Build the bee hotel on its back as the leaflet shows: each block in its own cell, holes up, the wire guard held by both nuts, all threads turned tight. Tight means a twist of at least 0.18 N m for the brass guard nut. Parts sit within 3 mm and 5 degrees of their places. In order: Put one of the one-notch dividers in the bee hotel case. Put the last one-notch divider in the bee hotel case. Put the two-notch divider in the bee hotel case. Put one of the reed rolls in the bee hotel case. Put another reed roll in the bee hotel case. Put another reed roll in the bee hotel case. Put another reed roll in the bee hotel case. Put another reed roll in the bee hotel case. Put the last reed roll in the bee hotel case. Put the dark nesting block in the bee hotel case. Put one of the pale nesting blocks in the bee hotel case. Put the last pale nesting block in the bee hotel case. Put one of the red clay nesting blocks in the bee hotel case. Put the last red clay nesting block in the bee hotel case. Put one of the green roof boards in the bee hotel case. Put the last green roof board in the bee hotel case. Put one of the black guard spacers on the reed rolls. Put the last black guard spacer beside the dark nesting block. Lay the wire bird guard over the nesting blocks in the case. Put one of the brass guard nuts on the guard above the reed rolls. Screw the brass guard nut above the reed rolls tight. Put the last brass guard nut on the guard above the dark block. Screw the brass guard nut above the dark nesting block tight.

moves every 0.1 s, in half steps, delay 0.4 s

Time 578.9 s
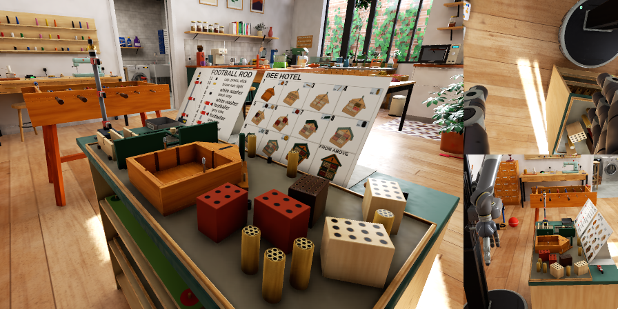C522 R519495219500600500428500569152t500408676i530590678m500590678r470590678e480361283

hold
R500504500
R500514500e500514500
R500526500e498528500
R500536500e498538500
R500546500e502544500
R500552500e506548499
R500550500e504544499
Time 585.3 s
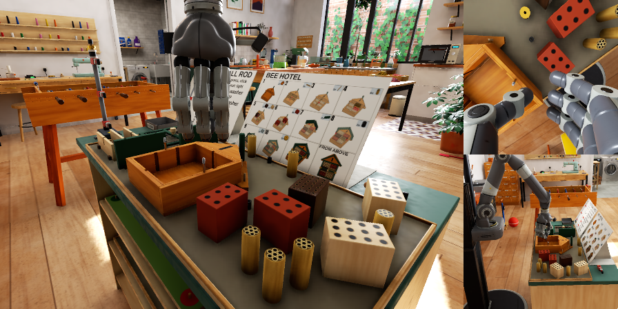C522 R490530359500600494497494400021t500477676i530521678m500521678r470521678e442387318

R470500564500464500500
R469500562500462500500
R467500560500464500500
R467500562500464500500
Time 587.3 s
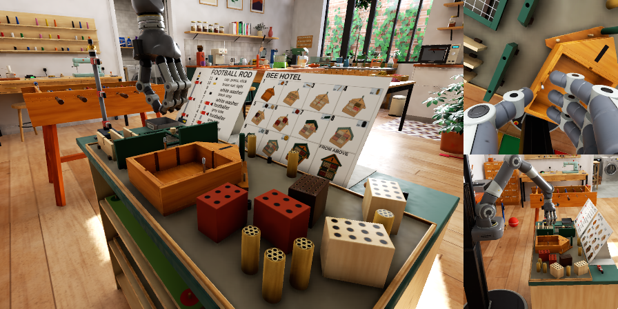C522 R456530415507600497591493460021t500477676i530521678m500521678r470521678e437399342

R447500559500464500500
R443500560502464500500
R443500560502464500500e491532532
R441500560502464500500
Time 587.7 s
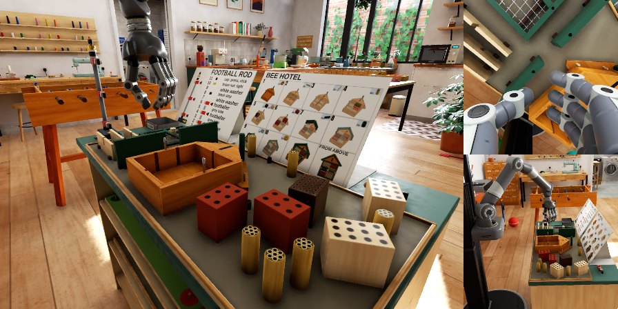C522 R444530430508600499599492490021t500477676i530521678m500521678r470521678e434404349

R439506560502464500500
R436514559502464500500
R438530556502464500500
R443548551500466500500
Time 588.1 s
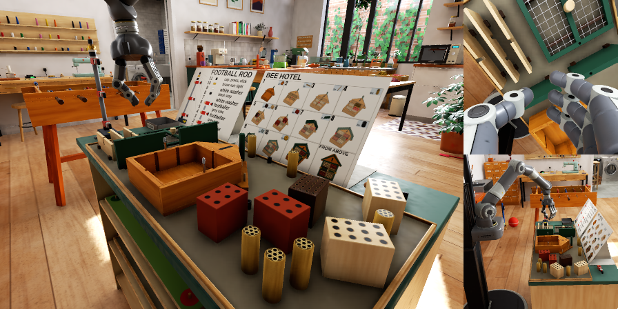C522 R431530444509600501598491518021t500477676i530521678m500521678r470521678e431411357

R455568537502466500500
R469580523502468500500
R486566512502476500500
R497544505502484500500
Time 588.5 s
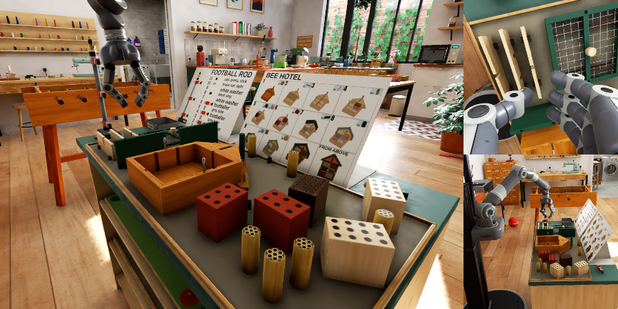C522 R419534455508600504590491542021t500477676i530521678m500521678r470521678e426421365

R500522500
R502506498502498502500
hold
hold
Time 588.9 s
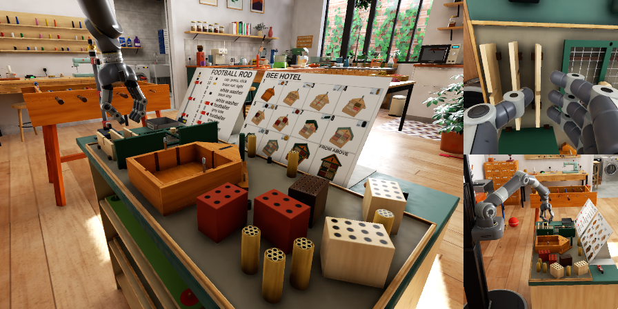C522 R411550462508600505577490563021t500477676i530521678m500521678r470521678e423434372

hold
hold
R506496497
R509494493
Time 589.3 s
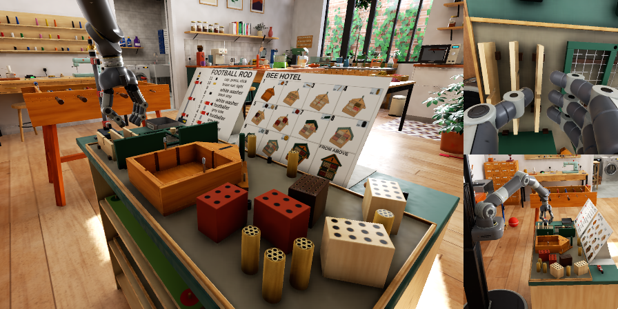C522 R411552461507600506576490564021t500477676i530521678m500521678r470521678e424435373

R507496493
hold
R500500500500500498500
hold
R500500498t500502500i500497500m500497500r500497500
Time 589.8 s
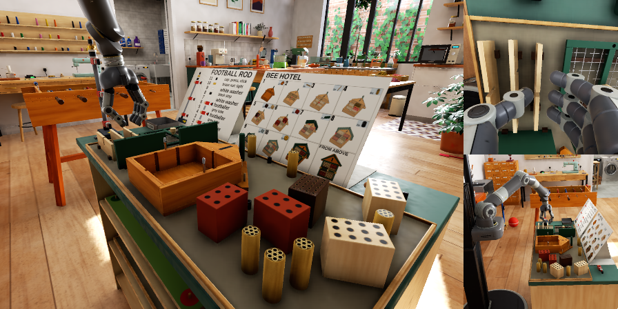C522 R412551461507600506576490564021t500477676i530521678m500521678r470521678e425433372

R502510498t500503499i500498499m500498499r500498499
R502520498t500502500i500498500m500498500r500498500
R502532498t500504499i500498500m500498500r500498500
R502538500502500500500t500501501i500500501m500500501r500500501
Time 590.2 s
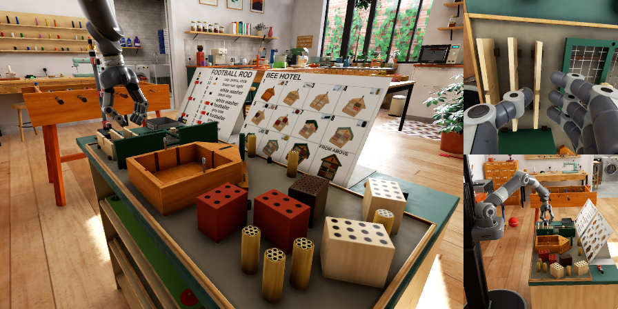C522 R413551461508599506576490564021t500477676i530521678m500521678r470521678e424433372

R500534500t500503500i500499500m500499500r500499500
R500526498t500499501i500501500m500501500r500501500
R502512500i500499500m500499500r500500499
Ri500501500m500501500r500501500
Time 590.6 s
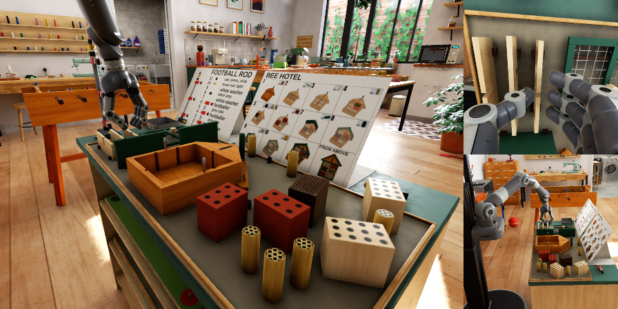C522 R413554460508599506576490564017t500479675i530519678m500519678r470519678e424435373

Ri500500501m500500501r500500501
Rt500504500i500496500m500496500r500497501
R500500500t500505500i500495500m500495500r500495500
Rt500505500i500494500m500494500r500494500
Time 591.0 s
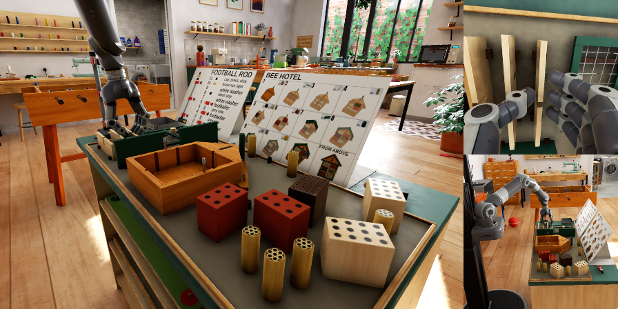C522 R413561460508599507576489564015t500480676i530519678m500519678r470519678e424438374

Rt500505498i500497499m500497499r500497499
Rt500502500i500498500m500498500r500498500
Rt500503499i500498499m500498499r500499499
Rt500505498i500497499m500497499r500497499
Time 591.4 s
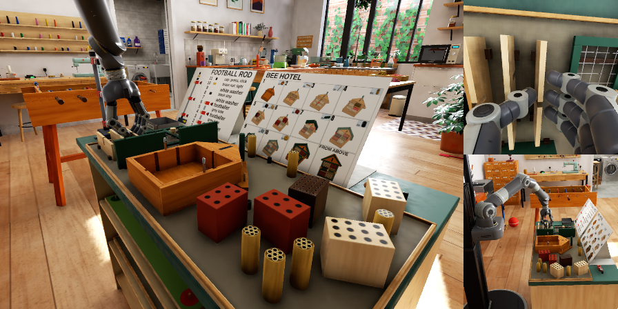C522 R413561460508599507576489564009t500483676i530515678m500515678r470516678e424438374

hold
R500498500
R500492500
R500484500
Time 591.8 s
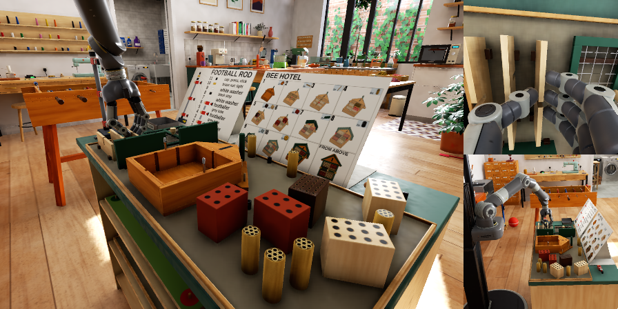C522 R413561460508599507576489564006t500485676i530513678m500513678r470514678e424438374

R500474498
R500470498e509484493
R500474500
R500482500
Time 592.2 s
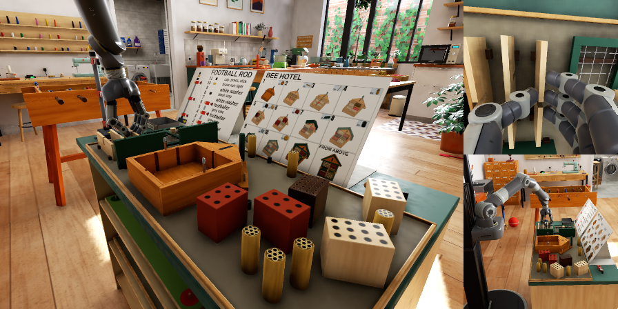C522 R413560460508599507576489564005t500485675i530513678m500513678r470513678e424438374

R500490500
hold
hold
hold
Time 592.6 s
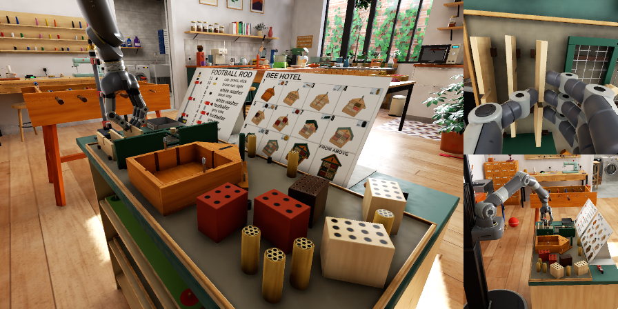C522 R413554460508599507576489564005t500485675i530513678m500513678r470513678e425434373

R500484498
R501464496
R508442489
R516428475
R530430457
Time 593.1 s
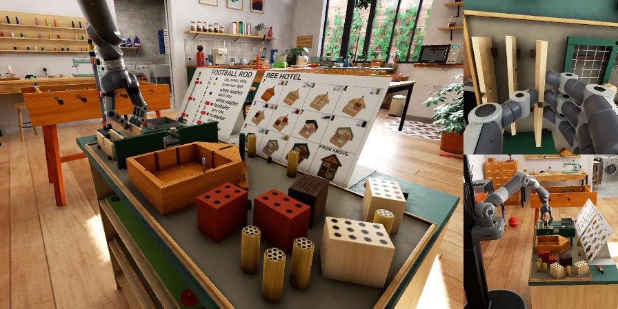C522 R413554460508599507576489564005t500485675i530513678m500513678r470513678e425434372

R541444441500500500500
R549464427
R552482421500500498500
R554494421
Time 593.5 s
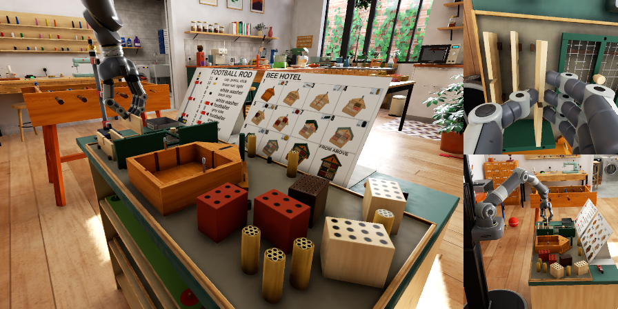C522 R415542457508599508576489564005t500485675i530513678m500513678r470513678e427425368

R556498420
R556498418
R554498419500502500500
R554500421
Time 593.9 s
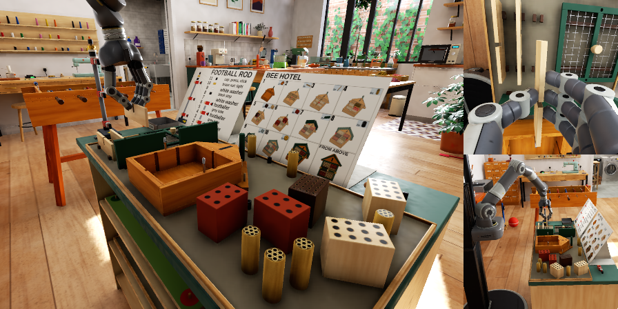C522 R424534444509599509576488564005t500485675i530513678m500513678r470513678e432410355

R556500420500500498500
R556500418e520470448
R554500419
R554506421
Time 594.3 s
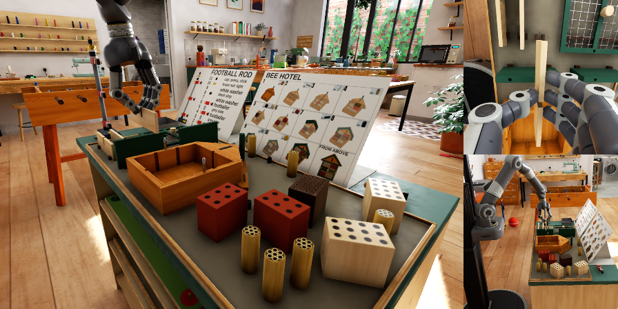C522 R438533424509599509576487564005t500485675i530513678m500513678r470513678e437400343

R555512423500500500500
R548526430
R539538441500502498500
R523540468
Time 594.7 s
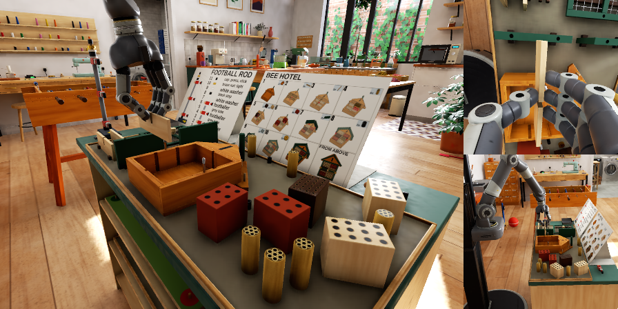C522 R450533406510599510576486564005t500485675i530513678m500513678r470513678e441393332

R508534489
R501520496
hold
hold
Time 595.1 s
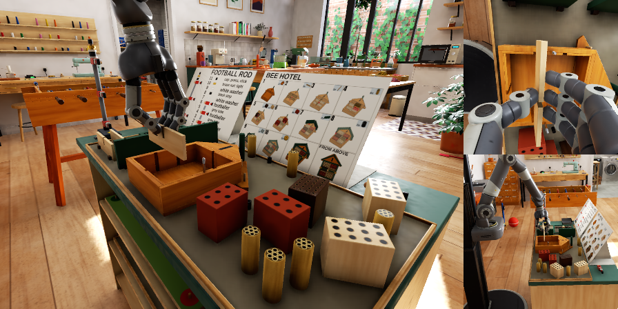C522 R461539391511599511576485563005t500485675i530513678m500513678r470513678e444391326

hold
R502500498
R505502493
hold
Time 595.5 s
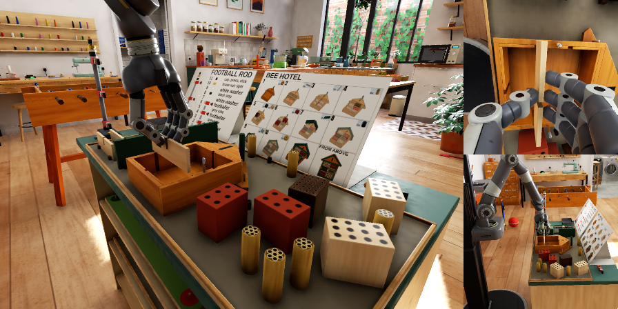C522 R462544389511599510576485563005t500485675i530513678m500513678r470513678e445392329

R502502498
R500510500
R500516500
hold
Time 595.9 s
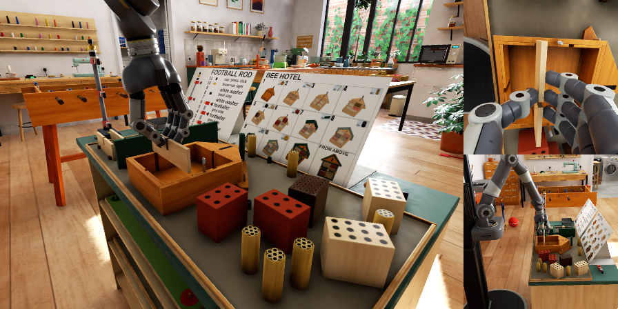C522 R463544388511599510576485563005t500485675i530513678m500513678r470513678e445392329

hold
hold
hold
R500492500
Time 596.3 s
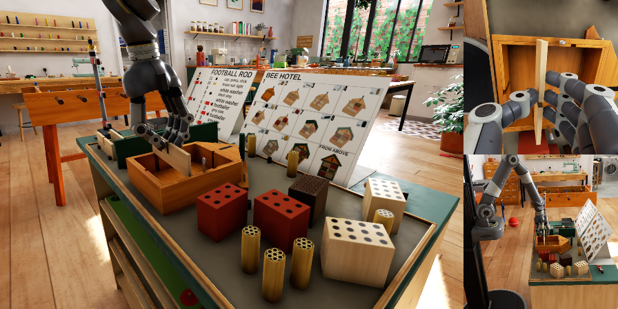C522 R463546388511599510576485563005t500485675i530513678m500513678r470513678e445393330

R500486500
R500482500
R500484500
R500490500
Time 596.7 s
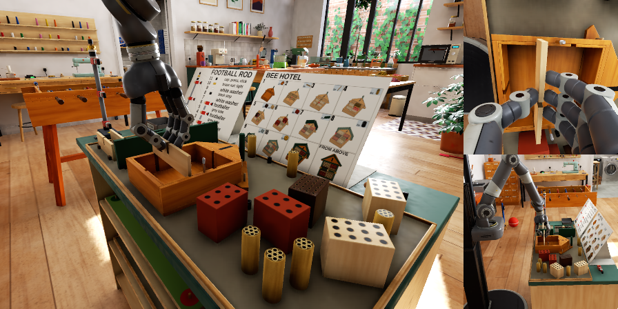C522 R463546388511599510576485563004t500485675i530513678m500513678r470513678e445393331

hold
hold
R500500500493500497500
R500500500489500496500
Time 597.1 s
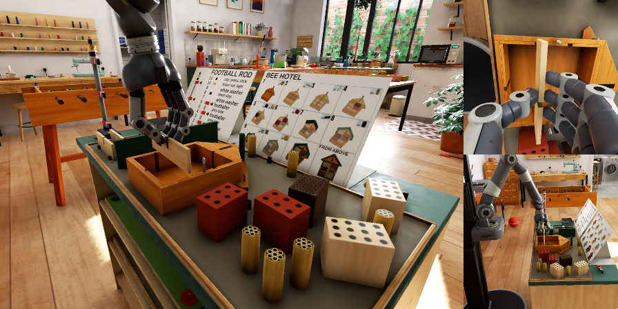C522 R463543388511599510576485563005t500485675i530513678m500513678r470513678e445392328

R500502502
R502504502495500497500
R500508500
R498514500
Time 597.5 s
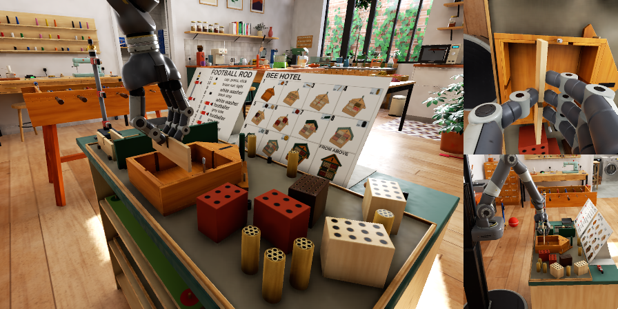C522 R463542388512599507576486564005t500485675i530513678m500513678r470513678e444392328

R500518498
R500516498
R500510500
hold
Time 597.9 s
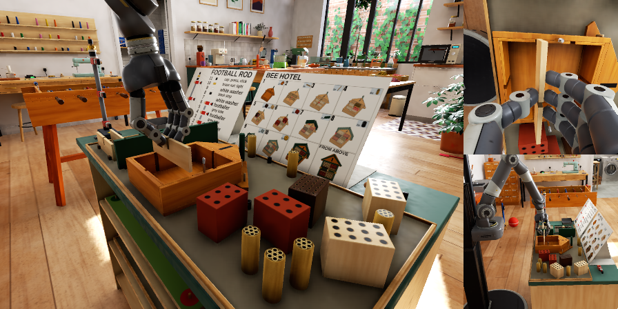C522 R463544388514599504576487564005t500485675i530513678m500513678r470513678e443393331

hold
hold
R500490500
R500480500
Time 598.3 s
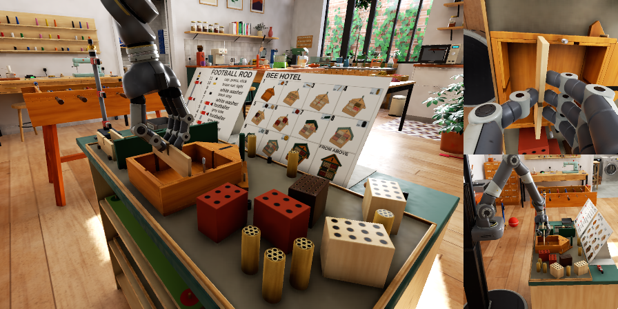C522 R463547388514599504576487564004t500485675i530513678m500513678r470513678e444395334

R500476498
R500478498
R500486500
hold
hold
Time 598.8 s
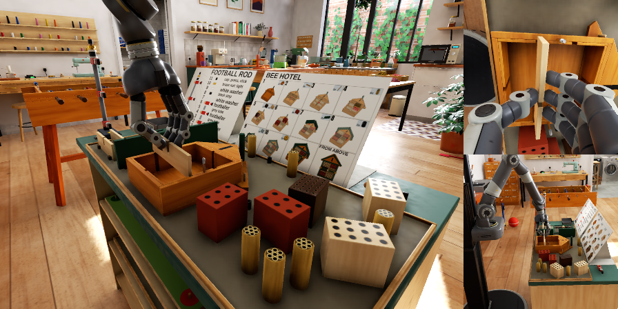C522 R463545388514599504576486564004t500485675i530513678m500513678r470513678e443394332

hold
R500500502493500495500
R499502504486502490500
R497502505489502492500
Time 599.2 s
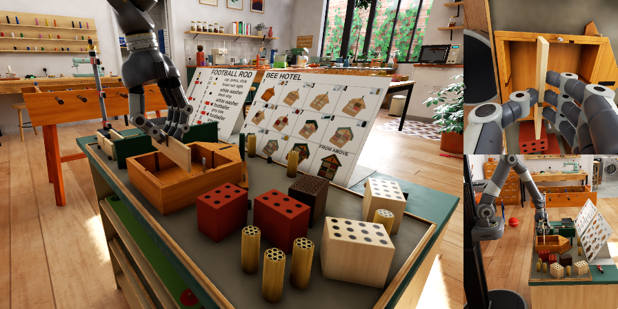C522 R463542388514599504576486564004t500485675i530513678m500513678r470513678e443392330

R498504502
R502510500
R502518500
R500522502
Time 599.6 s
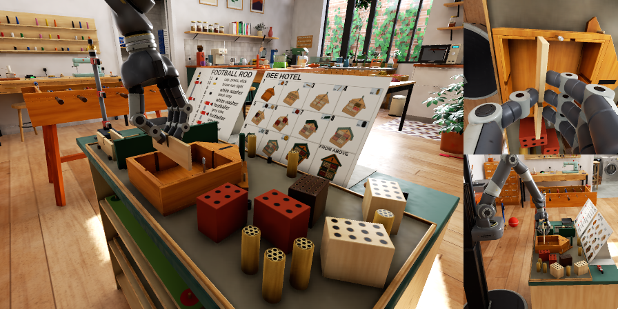C522 R463542388518598499576487564004t500485675i530513678m500513678r470513678e441393332

R500518500
R500510498
hold
hold
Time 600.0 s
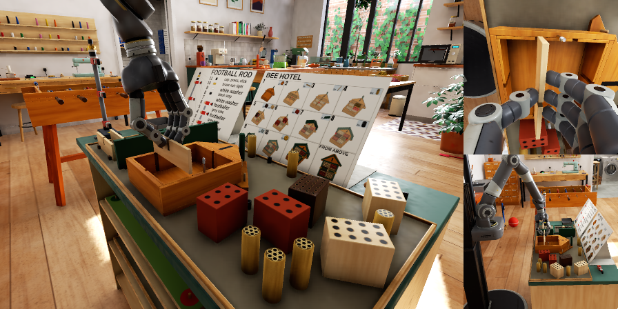C522 R463545389519598497576487564004t500485675i530513678m500513678r470513678e441395335

hold
R500490500
R500480500
R500476500
R500476500
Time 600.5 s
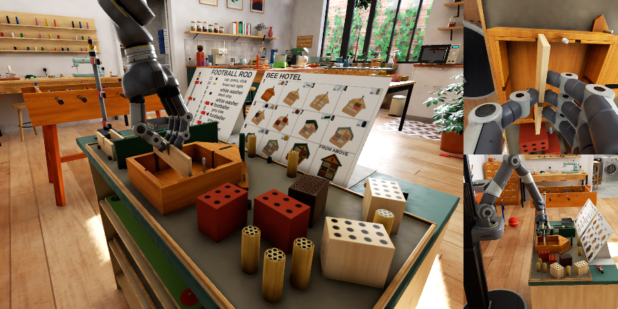C522 R463547389519598497576487564004t500485675i530513678m500513678r470513678e441396337

R500486500
hold
hold
R498500500493500493500
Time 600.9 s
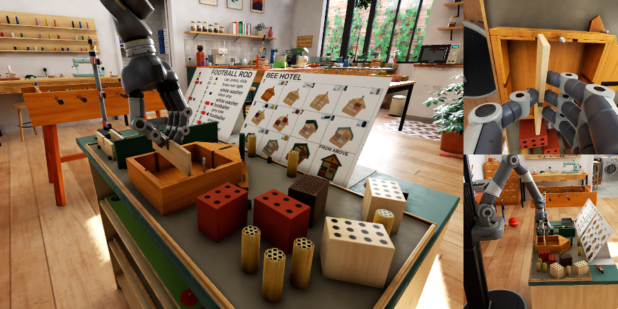C522 R463543389519598497575487564004t500485675i530513678m500513678r470513678e440395335

R494500503488500488500e487512522
R492502503491500491500
R498506500495500497500
R500510500
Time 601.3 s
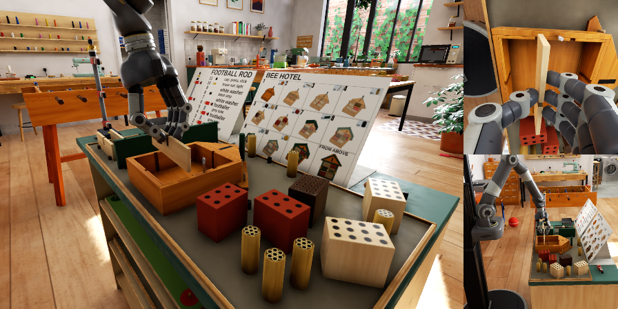C522 R463542389519598497576487564004t500485675i530513678m500513678r470513678e440394334

R500518500
R500520500500500498500
R500518498
R500510500
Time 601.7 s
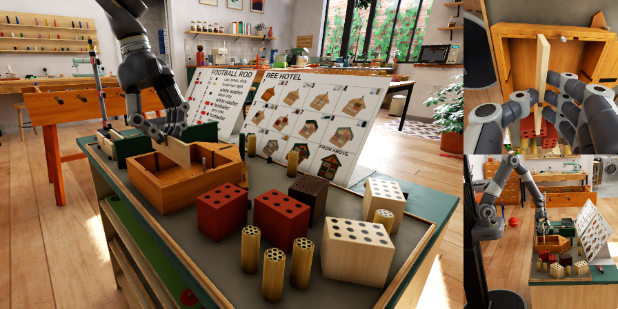C522 R462542389525596491575487565004t500485675i530513678m500513678r470513678e439396337

R500504500
hold
hold
R500490498
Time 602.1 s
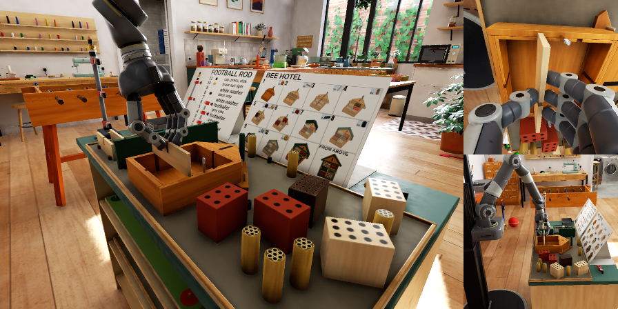C522 R462546389526596491575486565004t500485675i530513678m500513678r470513678e438398340

R500480500
R500476500
R500478500
R500488500
